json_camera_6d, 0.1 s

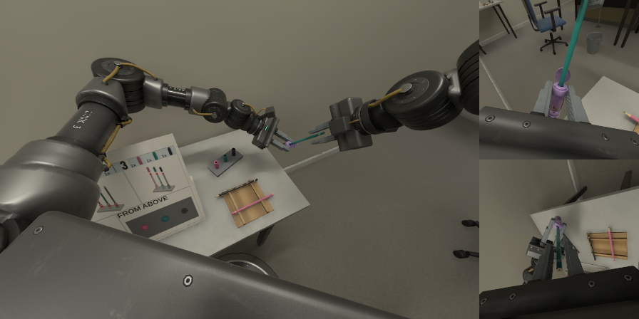R 214 -66 450, -39 13 91, 19 98 -6, 20. L 171 -52 569, 86 45 23, -40 88 -25, 23. Base. Head 14 52. Camera 549, 0 -62 -78
{"right": {"position": [0.214, -0.066, 0.450], "rotation": [0.901, -0.151, 0.406, 0.191, 0.980, -0.060], "gripper": 0.020}, "left": {"position": [0.171, -0.052, 0.569], "rotation": [0.312, -0.122, -0.942, -0.399, 0.883, -0.246], "gripper": 0.023}, "base": [0.000, 0.000, 0.000], "head": [0.250, 0.901]}

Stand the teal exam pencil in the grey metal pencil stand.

{"right": {"position": [0.221, -0.066, 0.453], "rotation": [0.766, -0.107, 0.634, 0.188, 0.980, -0.061], "gripper": 0.020}, "left": {"position": [0.172, -0.052, 0.569], "rotation": [0.312, -0.121, -0.942, -0.400, 0.883, -0.246], "gripper": 0.000}, "base": [0.000, 0.000, 0.000], "head": [0.249, 0.901]}
